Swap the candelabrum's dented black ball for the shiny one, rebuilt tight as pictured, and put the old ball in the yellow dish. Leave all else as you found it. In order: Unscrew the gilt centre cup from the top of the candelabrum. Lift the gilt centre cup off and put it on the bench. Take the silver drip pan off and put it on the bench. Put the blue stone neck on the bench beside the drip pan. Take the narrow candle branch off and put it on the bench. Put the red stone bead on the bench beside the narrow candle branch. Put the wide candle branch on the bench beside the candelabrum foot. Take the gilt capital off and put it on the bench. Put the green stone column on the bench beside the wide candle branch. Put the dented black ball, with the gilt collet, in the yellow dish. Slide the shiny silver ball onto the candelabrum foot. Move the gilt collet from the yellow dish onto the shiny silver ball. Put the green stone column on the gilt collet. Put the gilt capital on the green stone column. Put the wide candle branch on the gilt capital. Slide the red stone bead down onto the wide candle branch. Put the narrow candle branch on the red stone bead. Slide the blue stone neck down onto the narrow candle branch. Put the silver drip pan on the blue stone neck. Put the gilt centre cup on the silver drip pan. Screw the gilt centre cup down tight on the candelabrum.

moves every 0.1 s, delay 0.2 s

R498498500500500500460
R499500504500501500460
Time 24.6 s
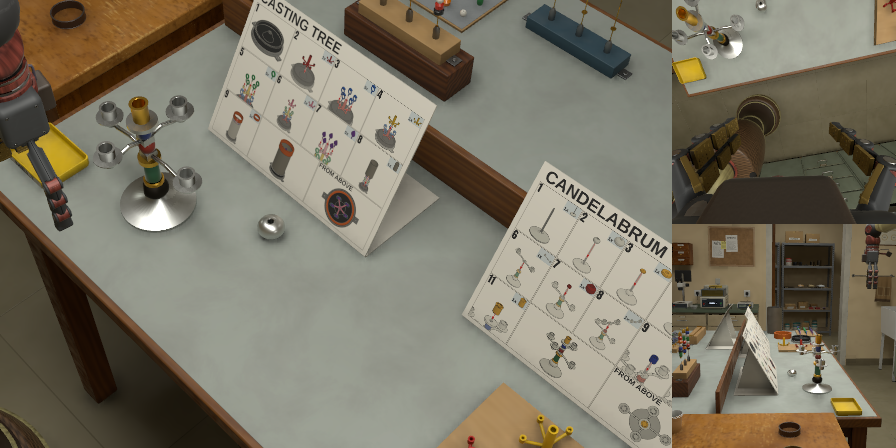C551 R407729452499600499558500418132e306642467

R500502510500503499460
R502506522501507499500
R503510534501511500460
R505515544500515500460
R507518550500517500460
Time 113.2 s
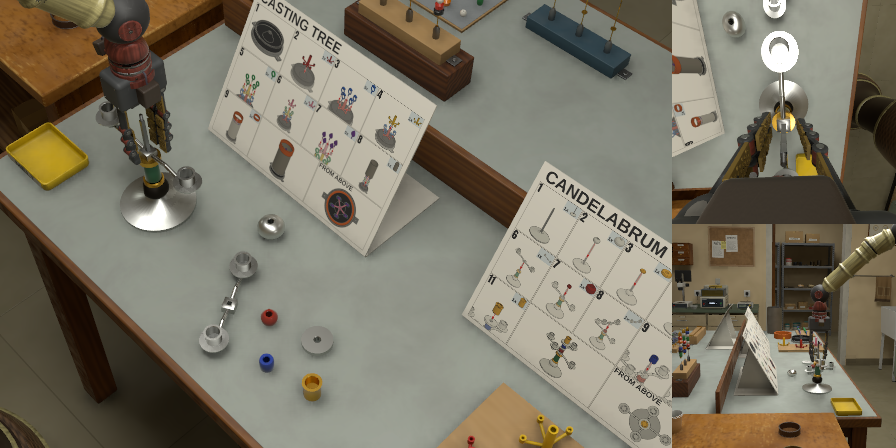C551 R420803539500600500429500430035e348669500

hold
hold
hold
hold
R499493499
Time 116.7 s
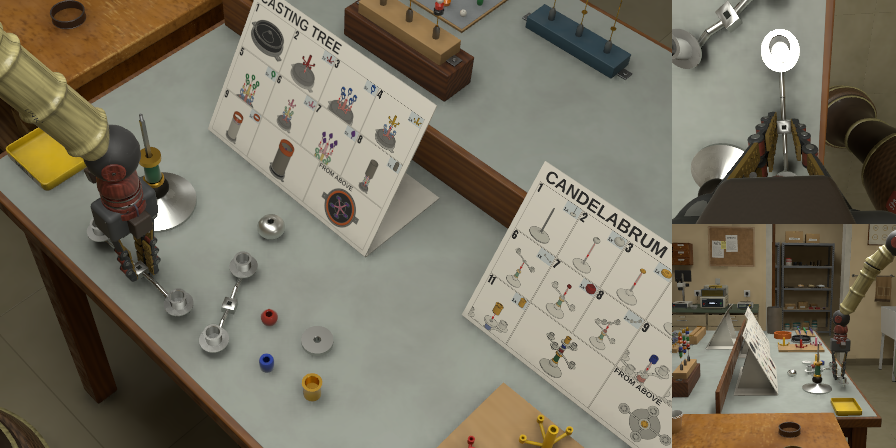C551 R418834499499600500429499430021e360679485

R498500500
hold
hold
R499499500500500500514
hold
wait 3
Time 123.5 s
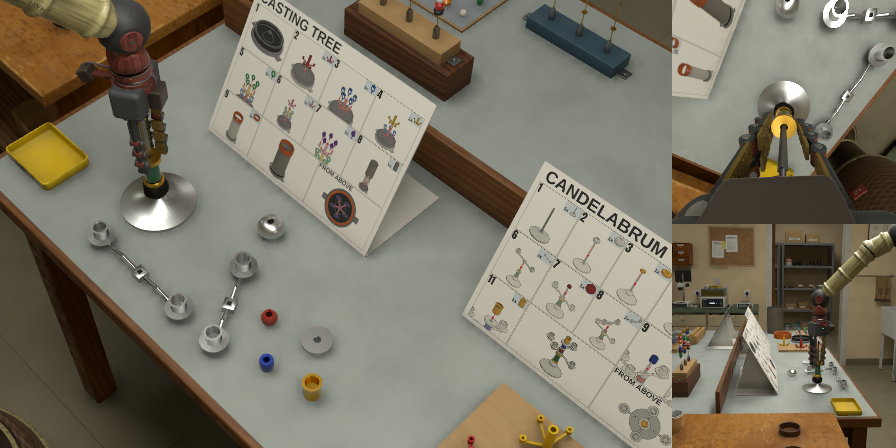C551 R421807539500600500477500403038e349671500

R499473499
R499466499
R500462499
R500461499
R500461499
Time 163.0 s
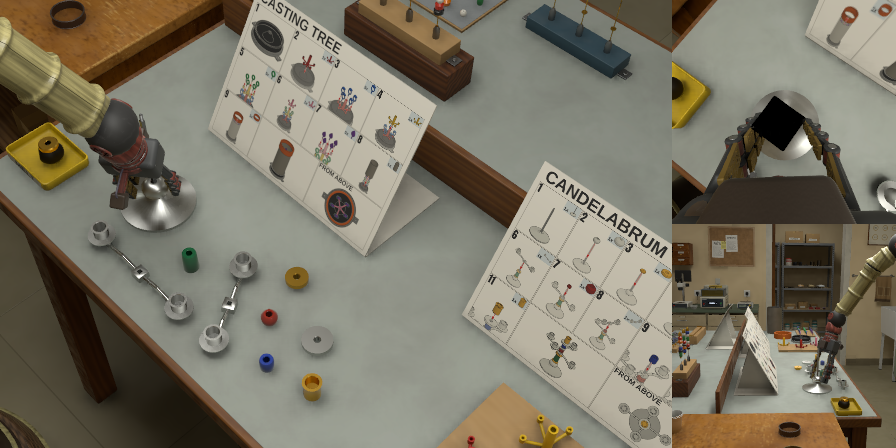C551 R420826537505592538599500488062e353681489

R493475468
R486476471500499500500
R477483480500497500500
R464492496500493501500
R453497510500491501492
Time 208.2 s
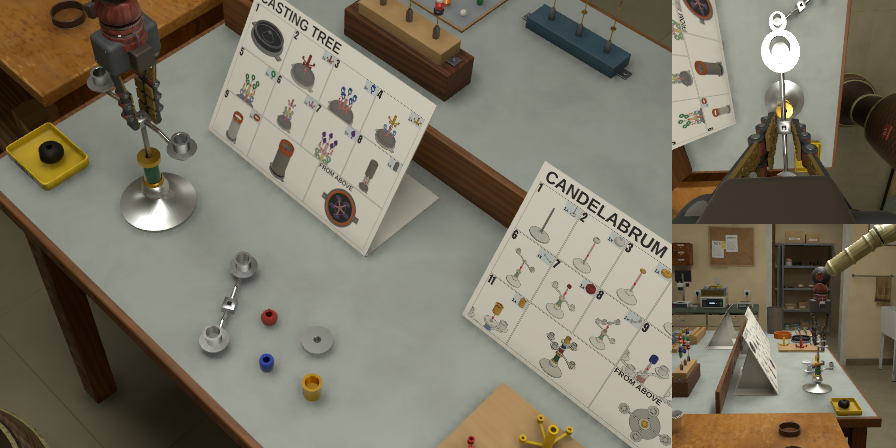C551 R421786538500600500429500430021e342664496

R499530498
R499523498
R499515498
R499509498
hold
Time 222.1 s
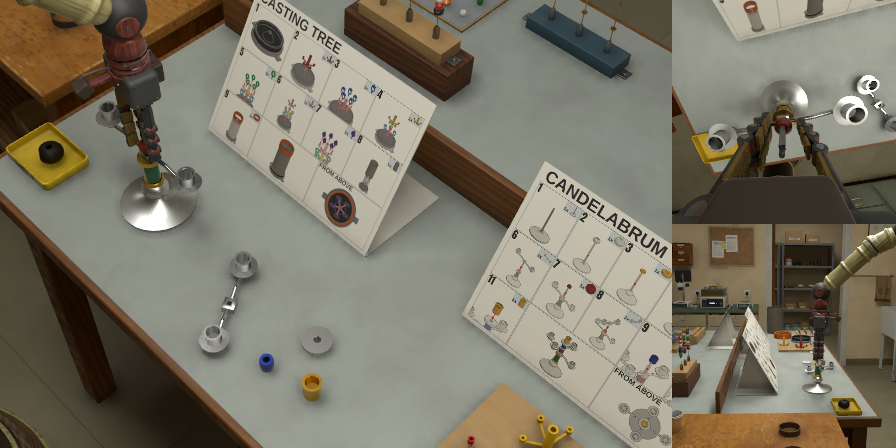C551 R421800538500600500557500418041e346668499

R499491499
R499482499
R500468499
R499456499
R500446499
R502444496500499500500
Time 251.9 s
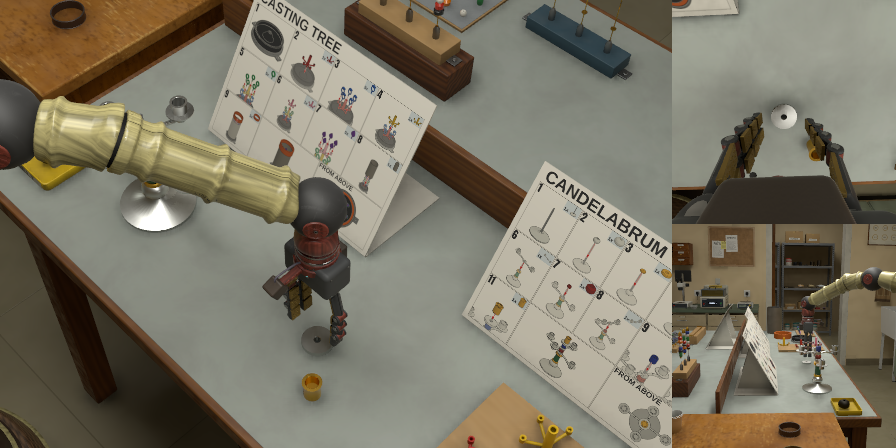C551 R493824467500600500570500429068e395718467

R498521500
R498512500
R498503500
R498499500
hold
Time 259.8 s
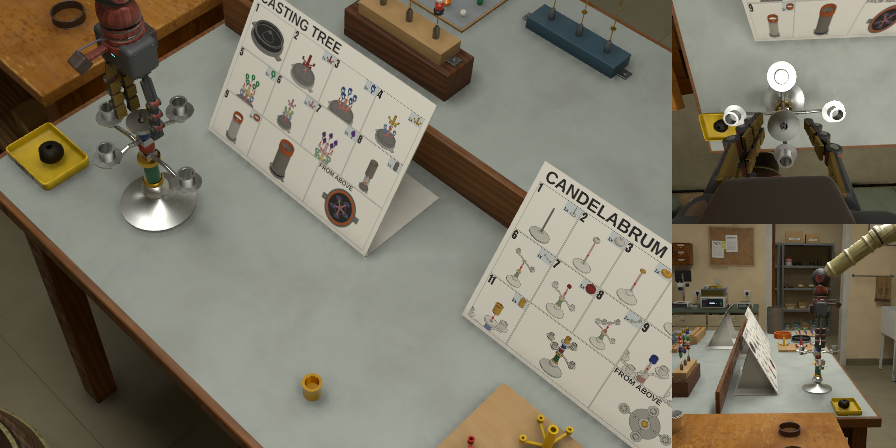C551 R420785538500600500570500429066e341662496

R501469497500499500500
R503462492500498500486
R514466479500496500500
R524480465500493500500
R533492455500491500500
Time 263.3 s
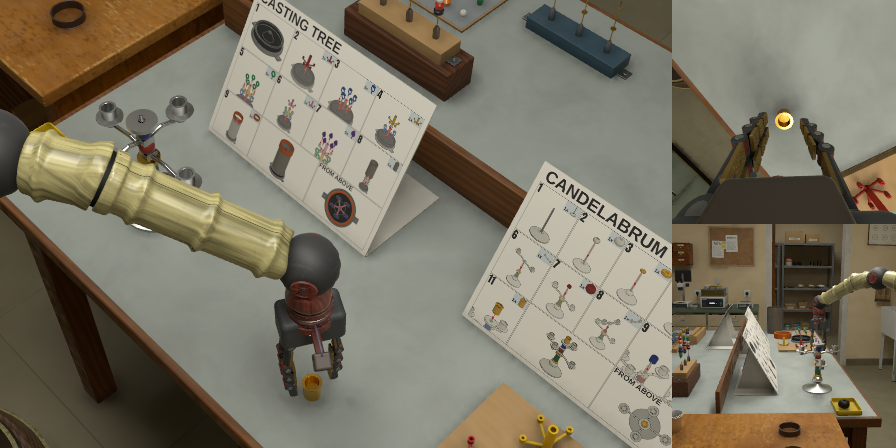C551 R491823443500600500597500526052e393716455

R498498501
hold
hold
R498497501
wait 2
R498504500
R498511500
R498519501
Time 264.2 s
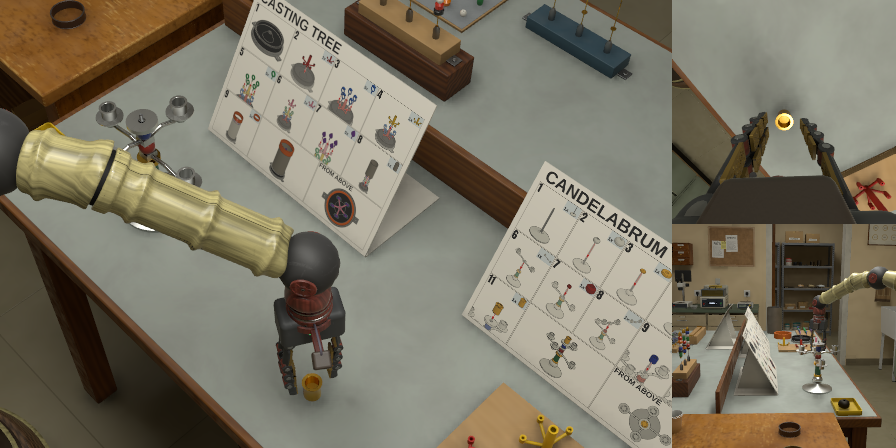C551 R491823444500600500597500526052e393716455

R499521501500500500461
R498518501
R498510500
R498503500
hold
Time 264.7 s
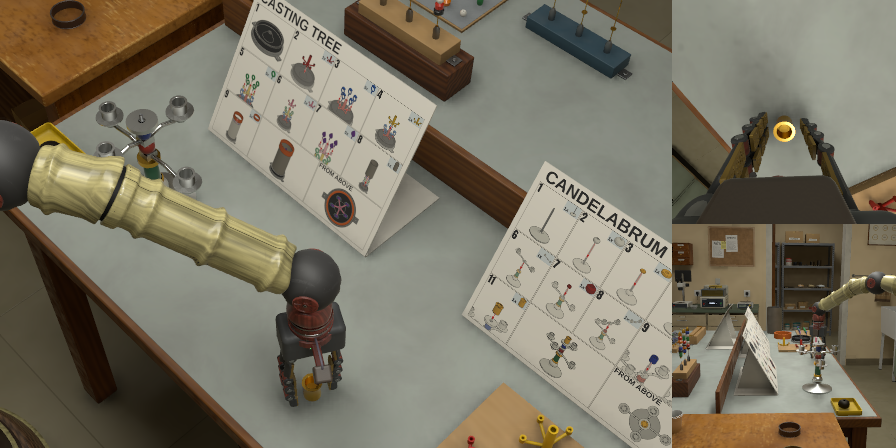C551 R491833444500600500597500526050e395722455

hold
hold
hold
hold
R498492500
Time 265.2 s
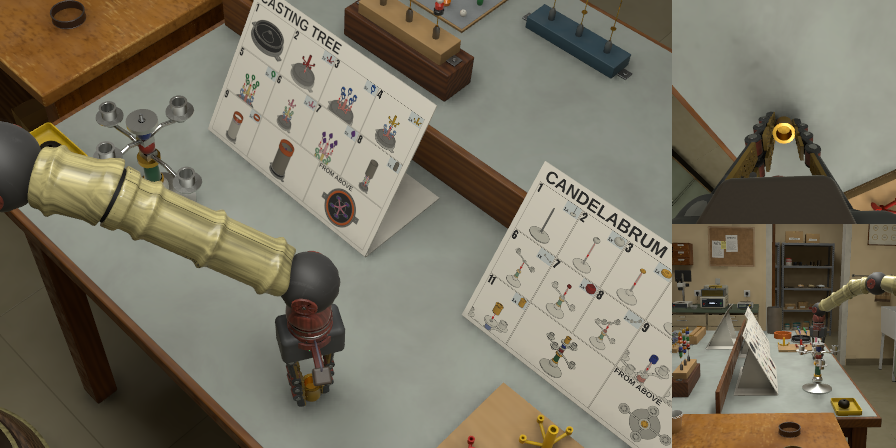C551 R491833444500600500597500526027e395722455

R498484500
R499469500500497499500
R498457500500494500500
R499446500500492500500
R498443501500492500500
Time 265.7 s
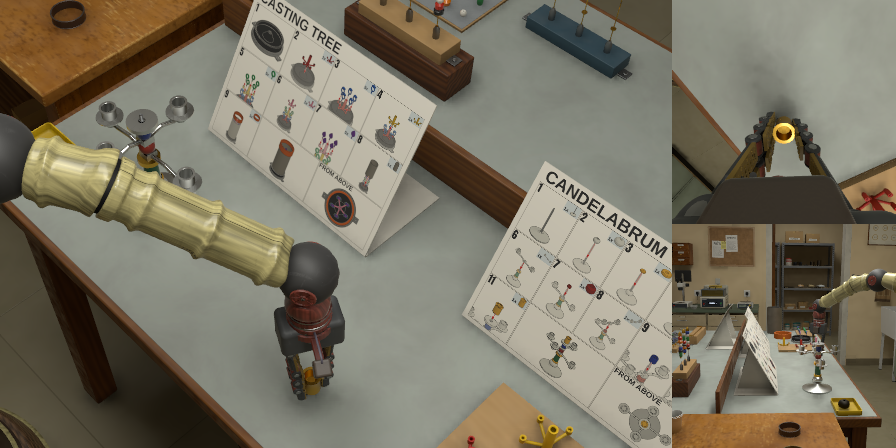C551 R491823444500600500596500530026e393716455

R499442501500491500500
R498442502500490501500
R496442504500490501500
R493443508500490500500
R488445514500489500500
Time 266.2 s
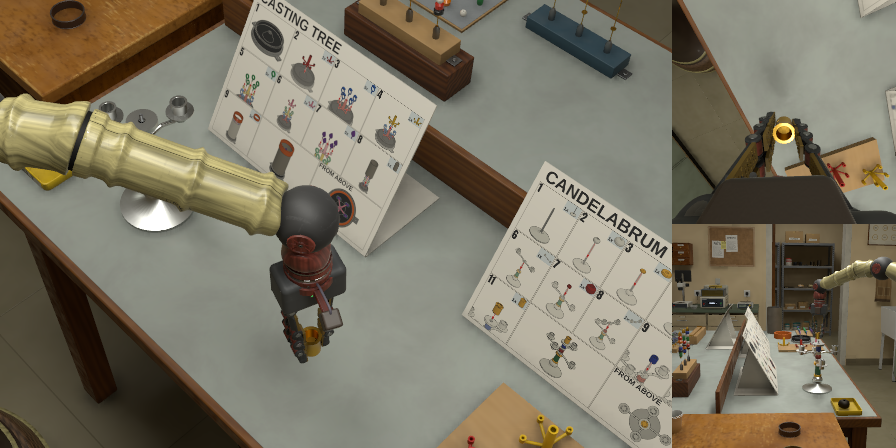C551 R490795444500600500589500545026e388702456

R482448521500487500500
R477455528500487501500
R473462534500487501500
R470472539500488501500
R468480542500489500500
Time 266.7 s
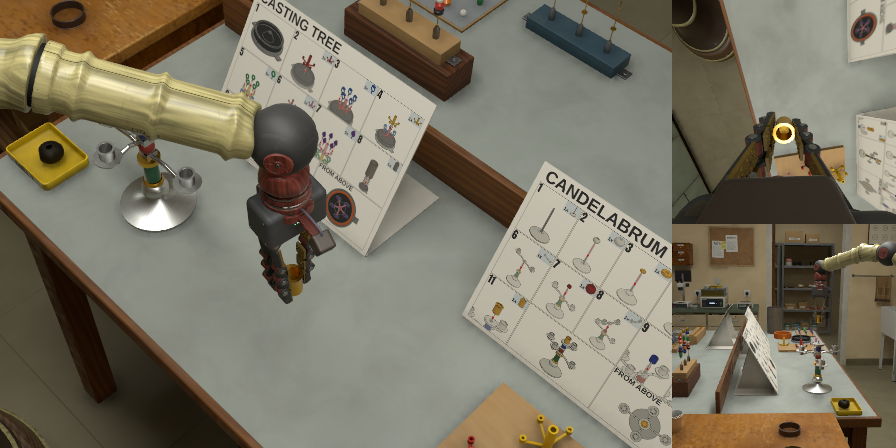C551 R481771456500600500578500563026e377685463

R465488544500490500500
R465493545500490501500
R464496545501490501500
R465497545501491501500
R465498545501491500500
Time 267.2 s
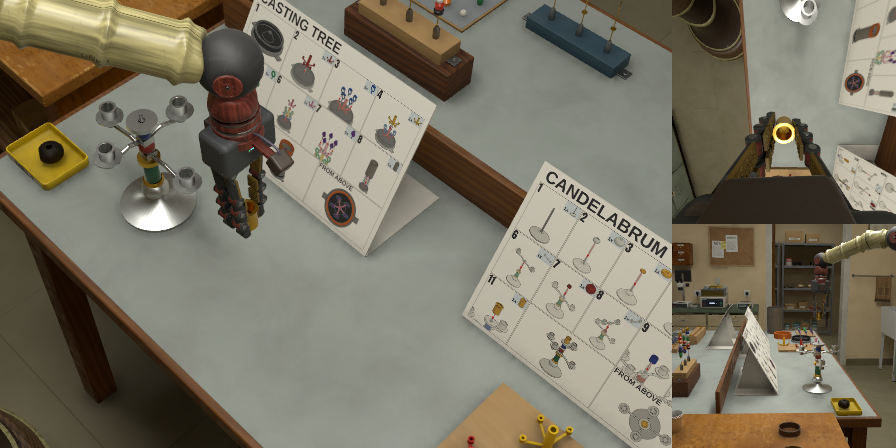C551 R464766478501600499564500577026e362670473

R465498545500491501500
R465498545500491501500
R465497546501491501500
R465498546501491500500
R465497545501491500500
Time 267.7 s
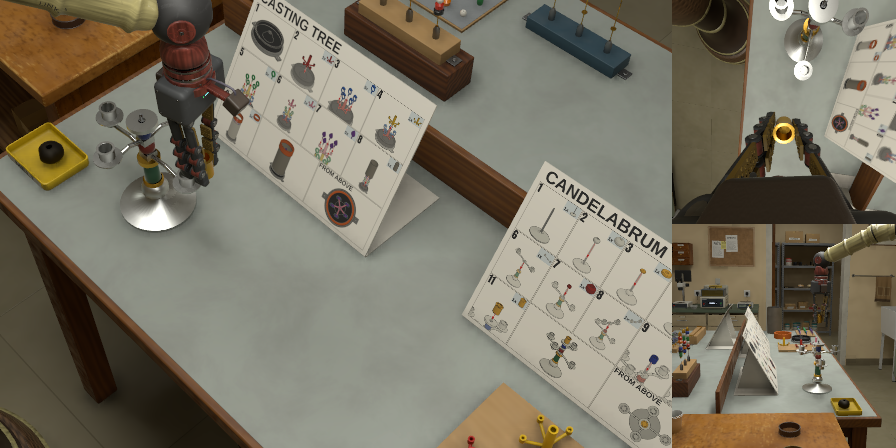C551 R447766502500600500551500586026e350662481

R464497545500491500500
R465498545500491501500
R465498544501491501500
R467498542501491501500
R472498536501492500500
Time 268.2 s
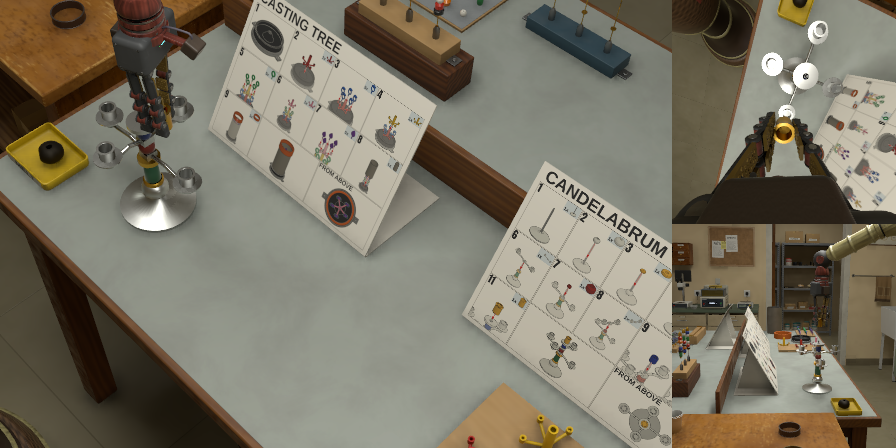C551 R429766525500600499536500593026e339658489

R477498529501494500500
R484498519501496501500
R490498511
R496499504
R499499500500499500500
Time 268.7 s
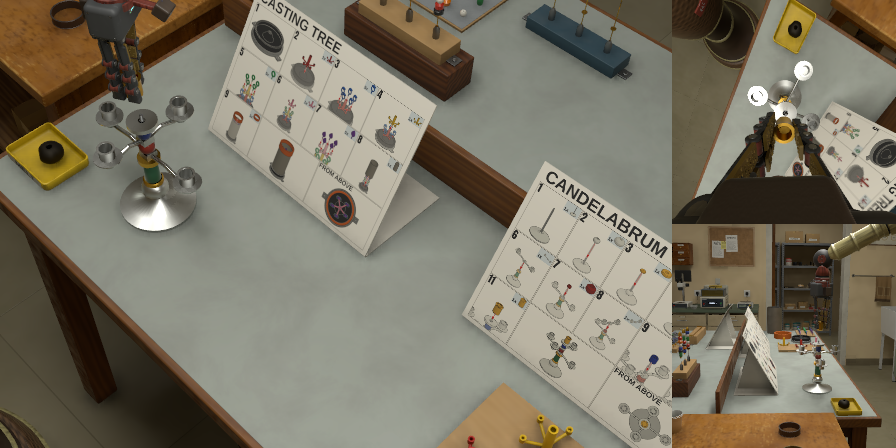C551 R419765539500600500527500596026e334656492

hold
R499498499
hold
hold
R500498498
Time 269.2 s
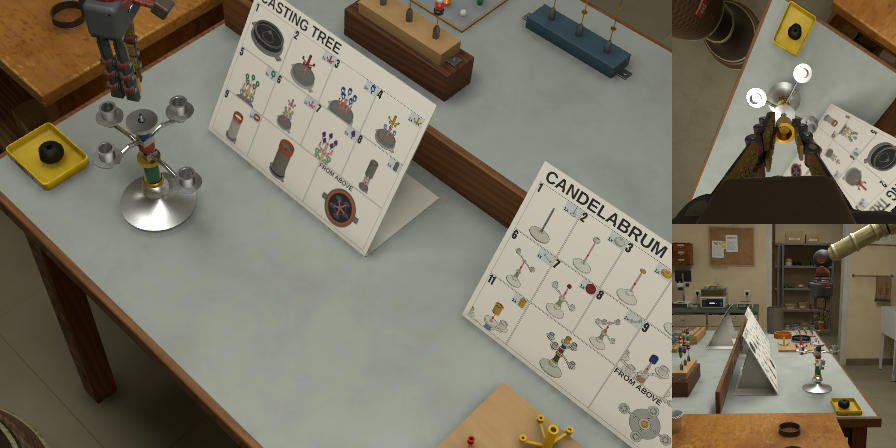C551 R419765539500600500526500597026e333656493

hold
hold
hold
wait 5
R501505499
R502512498
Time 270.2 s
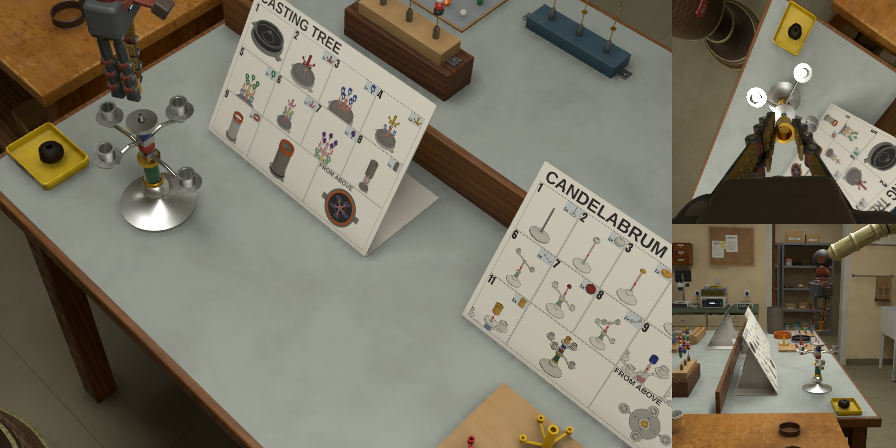C551 R419765539500600500526500597026e334656493

R502518498
R502518498
R501515499
R500511499
R499509499
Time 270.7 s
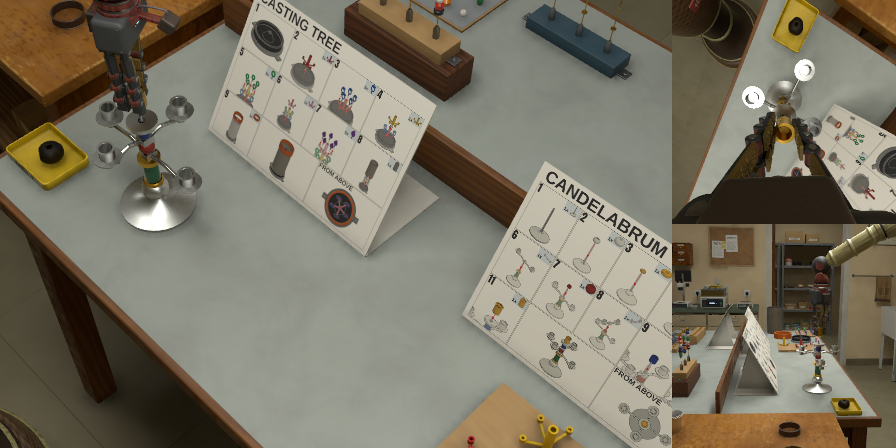C551 R420774539500600500526500597026e337659494

R498509498
R499508499
R500507499
hold
R499500498
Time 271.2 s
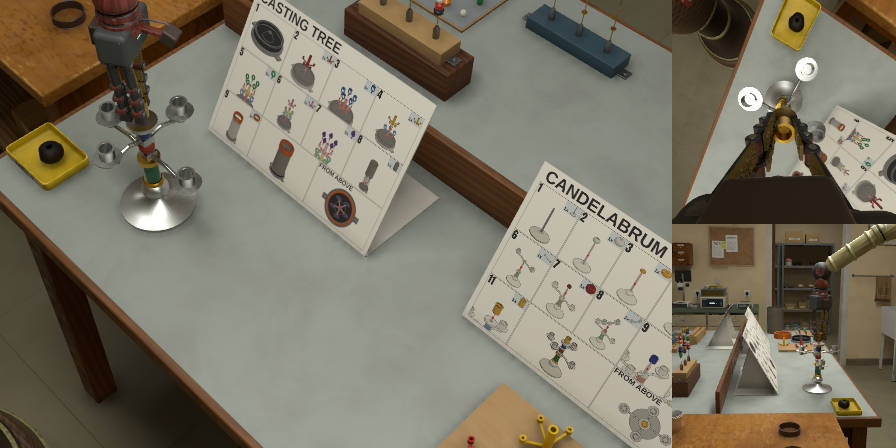C551 R420779539500600500526500597026e339660495

hold
hold
R499499499500523500500
R499499499500546500500
R499499499500556500500
R500499499500556500500
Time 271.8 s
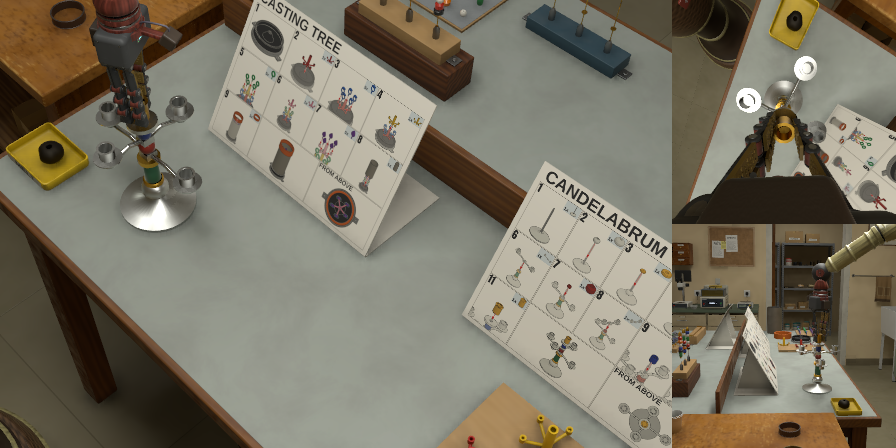C551 R420779539500600500546500589026e339660495

R500499498500557501500
R499499498500557501500
R499499498500557501500
R499499498500557500500
R499499498500557501500
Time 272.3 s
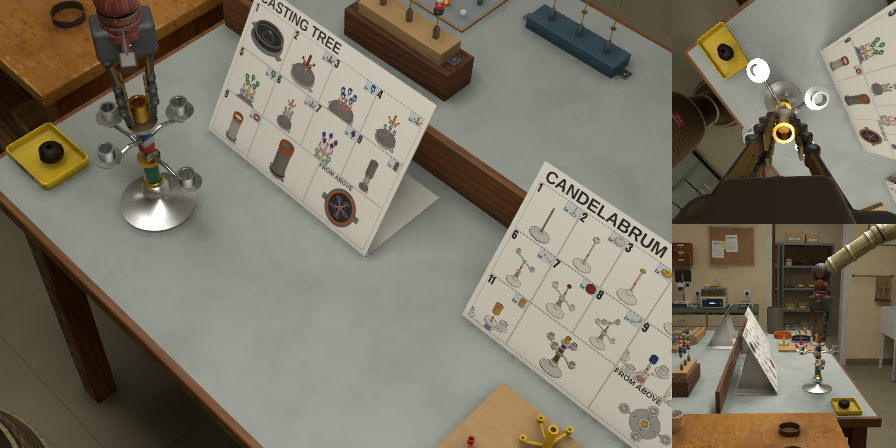C551 R420780539500600500600500508026e339661495

R499499498500556501500
R499499498500556501500
R499499498500557500500
R499499499500557500500
R499499499500557501500
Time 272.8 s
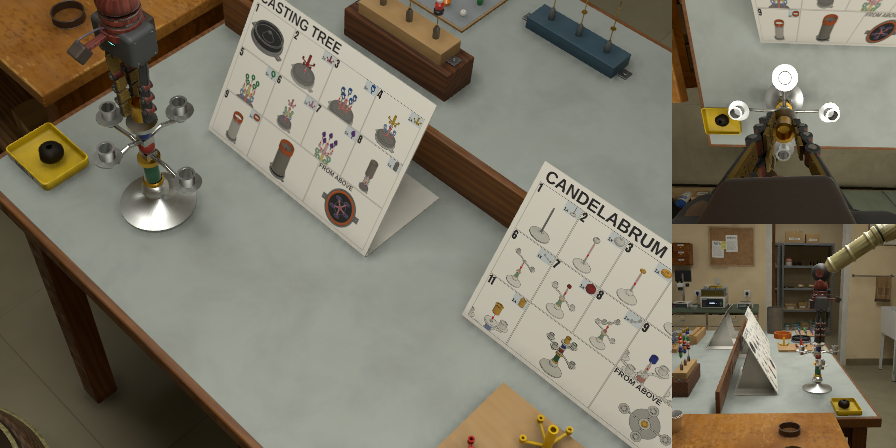C551 R421780539500600500560500420026e339661495

R499499499501557501500
R499499499501557500500
R499499499500557500500
R499499499500557500500
R499499499500557500500
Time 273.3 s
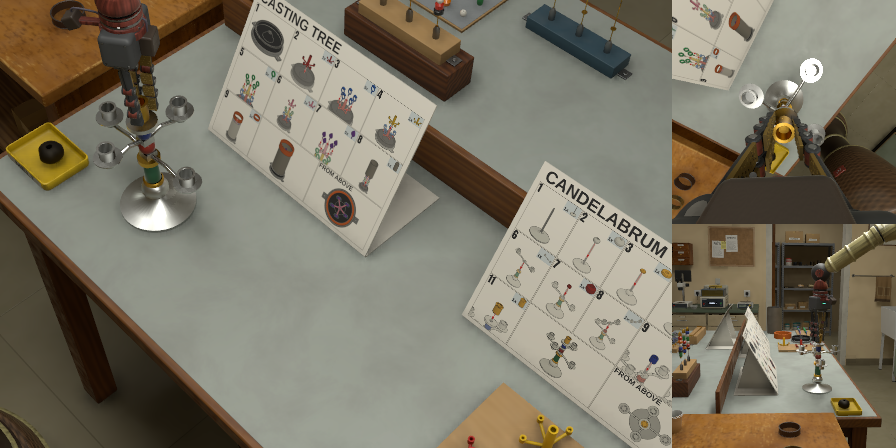C551 R421780539500600500463500407026e339661495

R499499499500557500500
R499499499501556500500
R499499499501556500500
R499499499500557501500
R499499499500557501500
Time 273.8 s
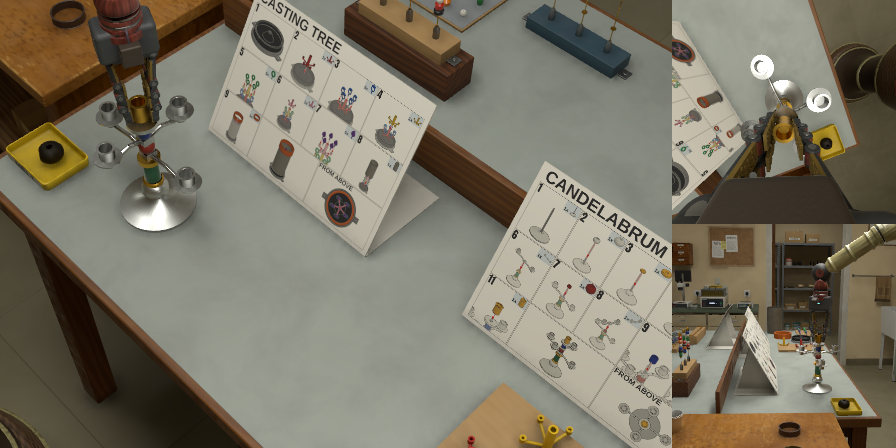C551 R420780538500600500402500483026e339661495

R499499499500557501500
R499499499500553500500
R499499499500534500500
R499499499500514500500
hold
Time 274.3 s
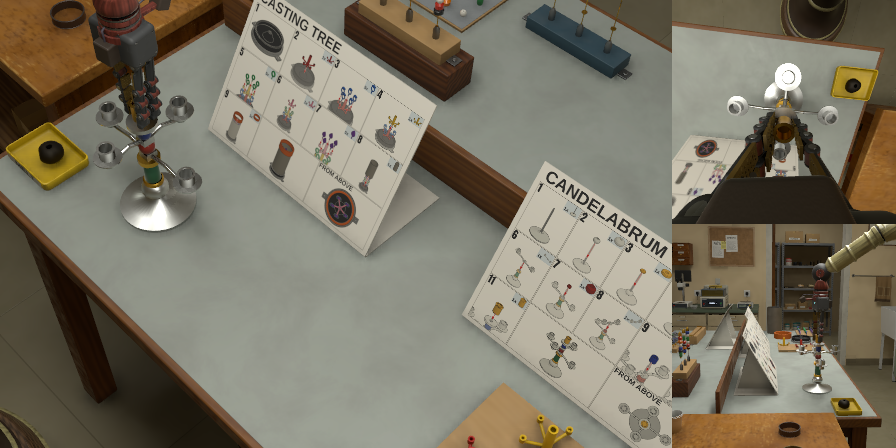C551 R420780539500600500430500571026e339660495

hold
R499499499500499500514
hold
hold
hold
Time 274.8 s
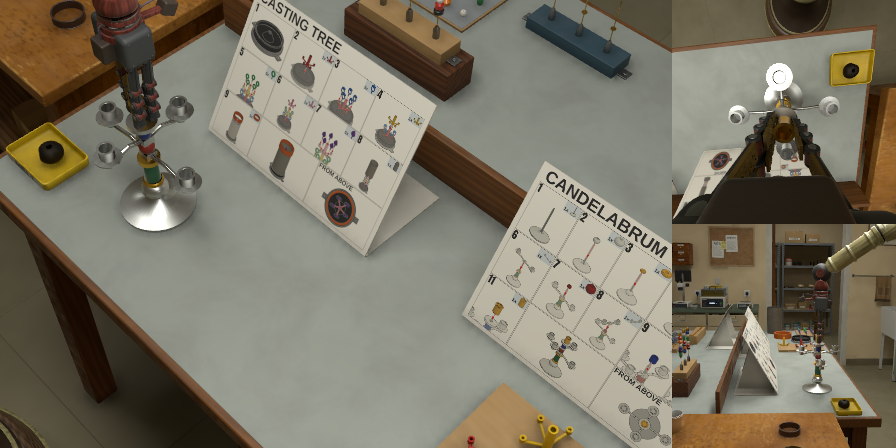C551 R420780539500600500434500575026e339660495

hold
hold
R499498499500497500500
R499498499500477500500
R500498499500456500500
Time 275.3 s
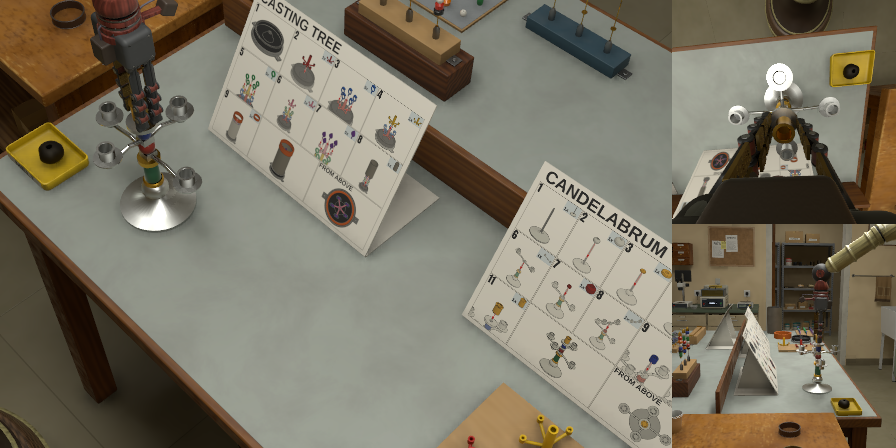C551 R420780538500600500432500574040e339661495

R500499499501444500500
R499499499501442500500
R499498499500442500500
R499497499500442499500
R499498499500442499500
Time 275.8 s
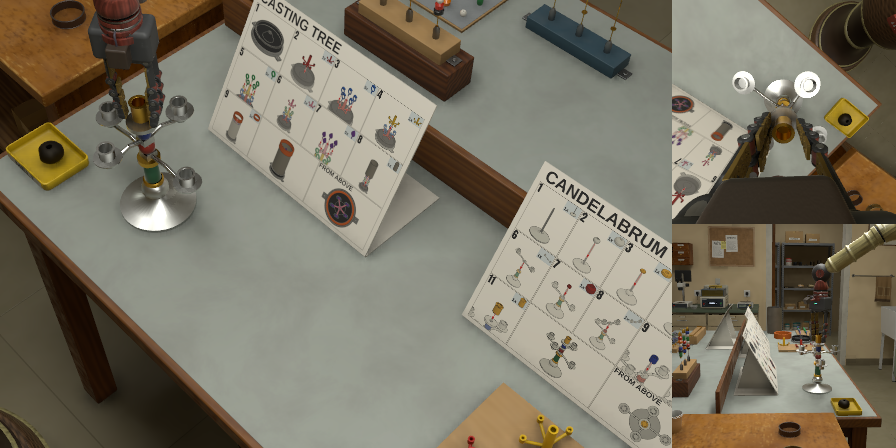C551 R420780538500600500400500491040e339661495

R499499499500442500500
R500499499500442500500
R500498499500442500500
R499498499500442499500
R499498499500442499500
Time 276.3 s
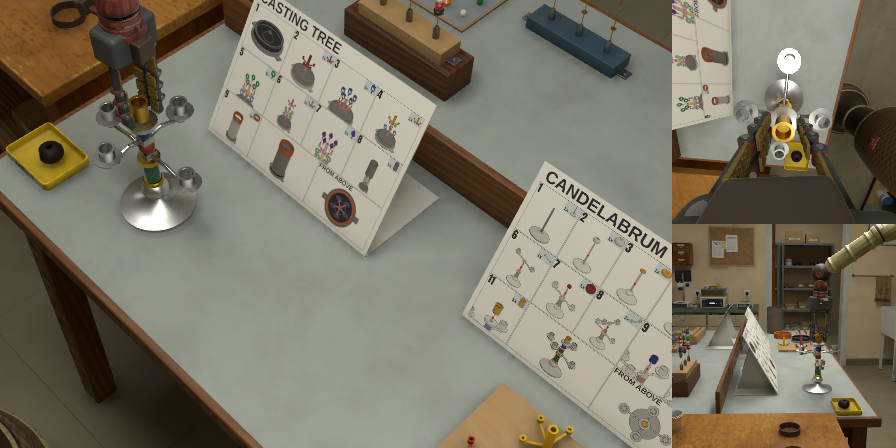C551 R420780539499600500458499409040e339661495

R499498499500442500500
R500498499500442500500
R500499499500443500500
R499499499500443499500
R499498499500442499500
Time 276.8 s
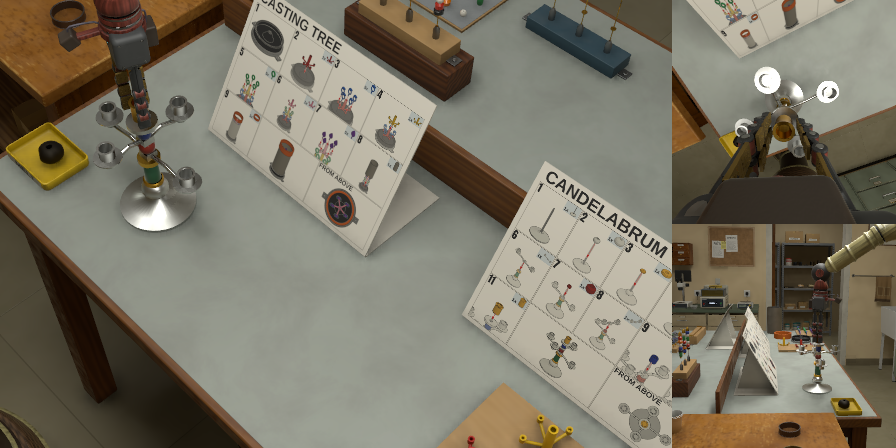C551 R420780539500600499557500418040e339661495

R499498499500442500500
R499498499500442500500
R500499500500442500500
R500498499501442499500
R499498499501442499500
